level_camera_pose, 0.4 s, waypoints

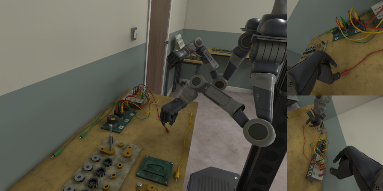R 178 299 1126, -60 80 2, -44 -32 -84, 8, tips 15 30 125, 15 63 126, 7 43 74, -10 40 66, -21 39 60. L 144 479 775, -2 100 -1, 98 2 20, 9, tips 15 -30 124, 15 -64 125, 6 -43 74, -10 -40 66, -21 -39 60. Base. Camera 1333, 2 40 91, 100 -6 0
R545575532440580502456468416008t500500500i500500500m500500500r500500500l500500500 L536620444498600499598502520009t500500500i500500500m500500500r500500500l500500500 B500500500

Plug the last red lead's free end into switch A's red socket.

R544575532440580502456468416008t499500500 L538630445498600500598502520010i500499500l499500499 B500501500
